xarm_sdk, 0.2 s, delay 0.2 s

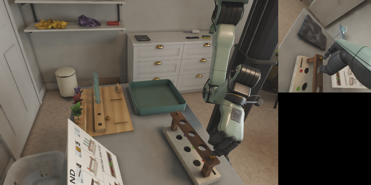R 206 546 174, 34 -4 -94, 12 99 0, 16, tips 20 32 148, 20 81 150, 8 52 90, -13 48 80. Base. Camera 459 975 671, 4 -83 -56, -100 -7 3
arm.set_servo_cartesian([205.8, 545.7, 174.0, 180.0, 20.0, 173.1])
arm.set_gripper_position(117)
arm.move_thumb(19.6, 31.6, 148.4)
arm.move_index(20.1, 81.2, 149.7)
arm.move_middle(8.2, 52.0, 89.7)
arm.move_ring(-13.3, 48.1, 79.6)
base.move(0.0, 0.0, 0.0)

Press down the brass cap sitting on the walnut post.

arm.set_servo_cartesian([206.1, 545.0, 155.1, 180.1, 20.0, 173.2])
arm.move_thumb(19.7, 31.1, 148.4)
arm.move_index(20.2, 80.4, 150.3)
arm.move_middle(8.2, 52.1, 90.0)
arm.move_ring(-13.3, 48.1, 79.7)
base.move(-0.1, 0.0, 0.0)
